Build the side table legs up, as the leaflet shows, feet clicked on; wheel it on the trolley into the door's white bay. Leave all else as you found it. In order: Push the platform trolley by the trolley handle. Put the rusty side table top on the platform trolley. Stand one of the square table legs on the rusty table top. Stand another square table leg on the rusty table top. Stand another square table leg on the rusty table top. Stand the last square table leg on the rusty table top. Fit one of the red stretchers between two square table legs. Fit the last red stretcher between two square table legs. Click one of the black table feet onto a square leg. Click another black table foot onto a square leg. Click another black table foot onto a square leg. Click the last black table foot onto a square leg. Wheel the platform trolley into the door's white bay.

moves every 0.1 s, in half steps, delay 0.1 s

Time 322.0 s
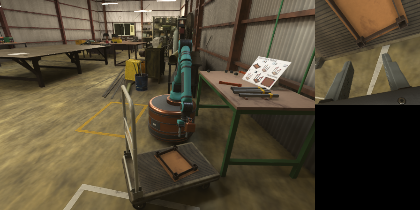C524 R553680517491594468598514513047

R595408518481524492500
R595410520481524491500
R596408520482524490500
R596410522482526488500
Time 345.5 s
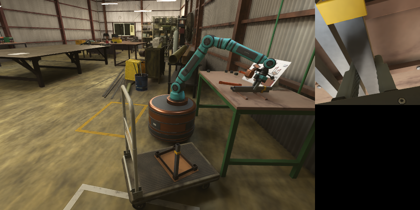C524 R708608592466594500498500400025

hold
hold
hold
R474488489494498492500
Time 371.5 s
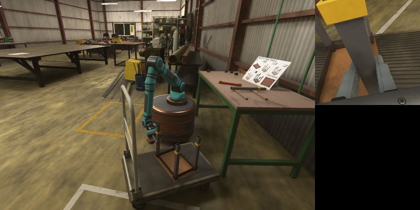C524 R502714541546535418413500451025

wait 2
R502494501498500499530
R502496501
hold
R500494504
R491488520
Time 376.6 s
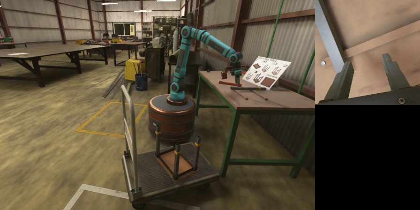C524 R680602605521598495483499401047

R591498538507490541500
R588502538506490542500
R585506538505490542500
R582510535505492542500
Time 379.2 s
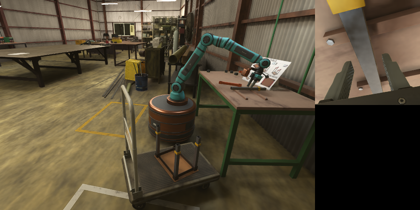C524 R714614618466594501495500400047

R498524500
R498520502
R498512502
hold
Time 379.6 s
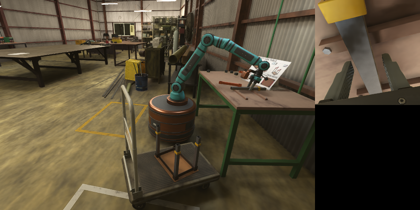C524 R714619618466594501495500400047

hold
R500498500500500500460
R500498500500500500460
R498498502500500500460
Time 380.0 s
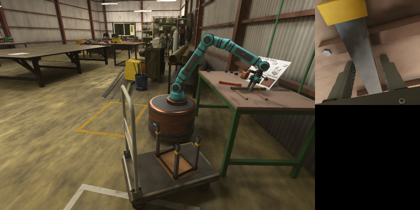C524 R714620618466594501495500400025

hold
R498496502
hold
R500492500
R498472502
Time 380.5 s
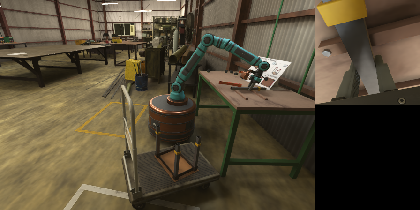C524 R714620618466594501495500400025

R498448502
R498430502
R500428502
R500448502
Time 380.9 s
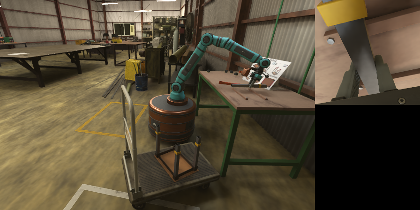C524 R714611618466594501495500400025

hold
hold
hold
hold
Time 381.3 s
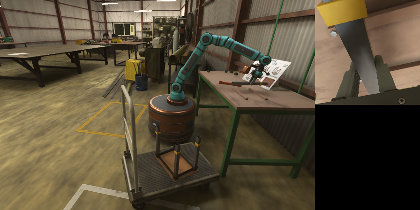C524 R714607619466594501495500400025

R470488491496498492500
R441478481491498482500
R409466470485498473500
R395462466483500469500
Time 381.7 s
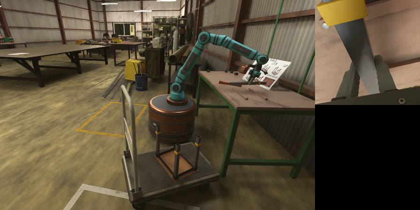C524 R705605615475597497496496400025

R388464462481500469500
R386466461481500469500
R384472461482500467500
R384478462484502463500
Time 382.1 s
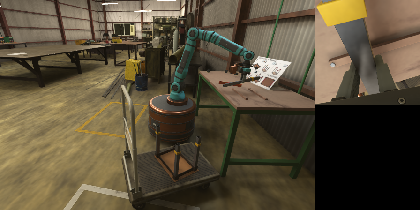C524 R685600608496599486494485401025

R382488463484502461500
R383496460485504461500
R384508459487506461500
R387520459488510459500
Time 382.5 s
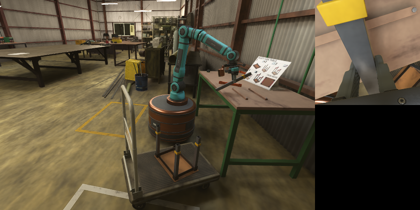C524 R666599602518596478489480403025

R388532461489512461500
R389540462490514463500
R393548461494514467500
R395554462495516470500
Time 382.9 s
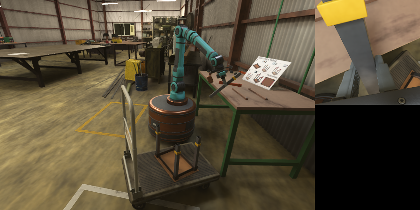C524 R646606594539587470477478405025

R397560461497518474500
R397564463499518475500
R399568462499518477500
R399570463501518480500
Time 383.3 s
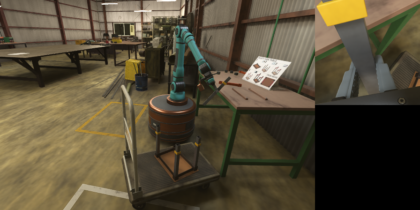C524 R628617587551578464464482409025

R399570466501518482500
R399570467501518482500
R401572466500518482500
R401574467500518482500
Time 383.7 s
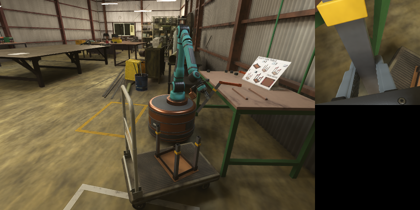C524 R607633580557571458451488414025

R403576468498518485500
R403576468498518485500
R403576468497518485500
R402576468497520485500
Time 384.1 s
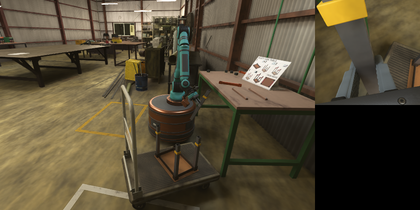C524 R589647573559565451440493420025

R403578470495520486500
R404580472494520487500
R404580474493520485500
R405580476491522484500
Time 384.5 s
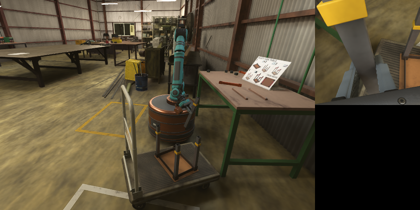C524 R571662568558557441430496428025

R406582480488524484500
R408586483484526482500
R409588488482528481500
R414590492481528482500
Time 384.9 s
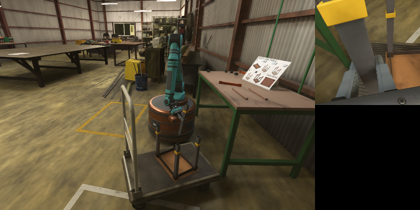C524 R554678564553545428420499440025

R430592498484524485500
R451590501488518489500
R476578501494510494500
R492560502
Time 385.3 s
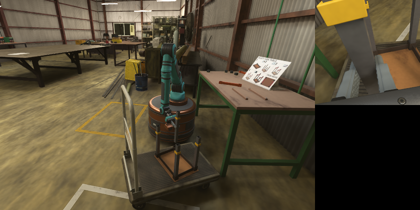C524 R544693564547535419413500450025

R501534503500502500500
hold
R502500501
hold
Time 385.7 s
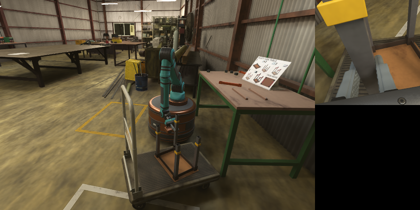C524 R543700564545535418413500452025

hold
hold
hold
R503496499
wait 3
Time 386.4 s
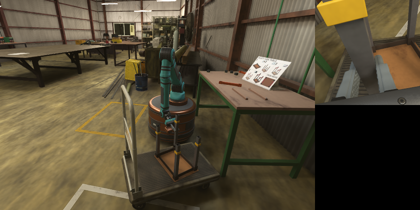C524 R544700564546535418413500452025

R497506501
R497514501498498499500
R497518501
R500514500
R502512501
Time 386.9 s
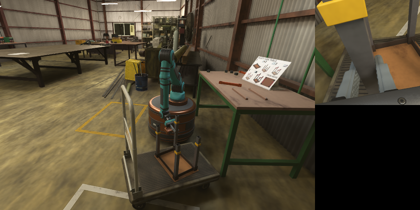C524 R543702564546534418413500451025

R502512501
R499512502
R500512500
hold
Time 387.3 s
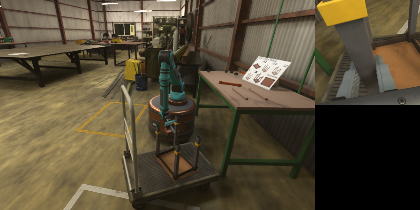C524 R543706564546534418413500451025

hold
hold
R501512503
R499528502
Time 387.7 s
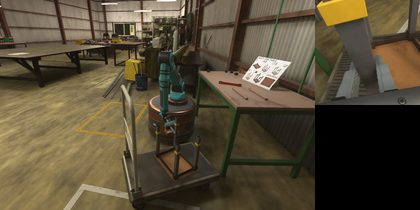C524 R543707564546534418413500451025

R500538500
R500534500
R503526499502500501500
R501522498
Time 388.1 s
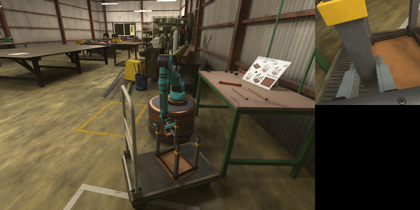C524 R543714564546534418413500451025

R501520498503500502500
R502526497
R502528497
hold
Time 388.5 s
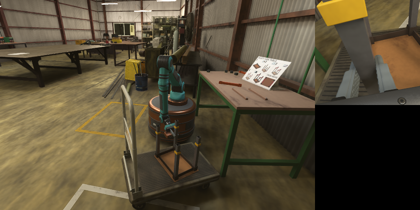C524 R543714564546534418413500451025

hold
hold
R504518497
R503510499502500501500
R502502501500500500500
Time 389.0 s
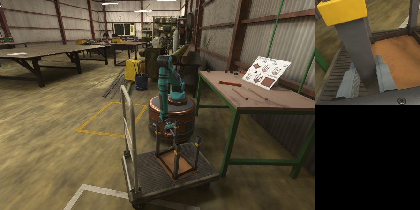C524 R543714564546534418413500451025

R502494501
R502494501498500499500
hold
hold
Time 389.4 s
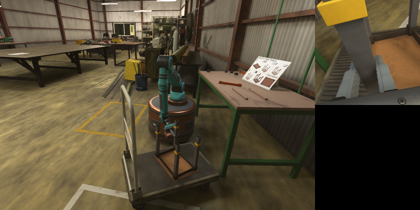C524 R543714564546534418413500451025

hold
R502496501500500500530
R502498501
hold
R498498503
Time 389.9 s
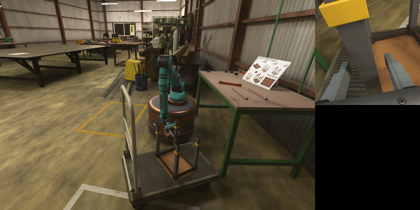C524 R544714564546534418413500451055

R488490521
R476480542500500500495
R465470565
R462462580499496502500
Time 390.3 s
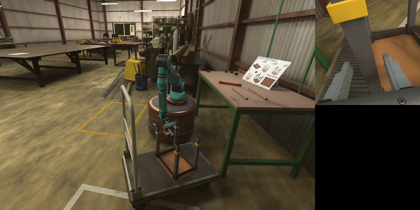C524 R541712568546534418413500451050

R478456575498484503500
R503456564499468506500
R524456549500458512500
R532458541500456514500
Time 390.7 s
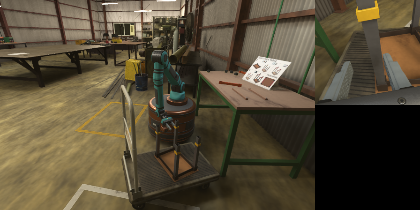C524 R538705581555535424420498441050

R535458536498456516500
R537460531497456519500
R540456525494458520500
R545452520494458521500
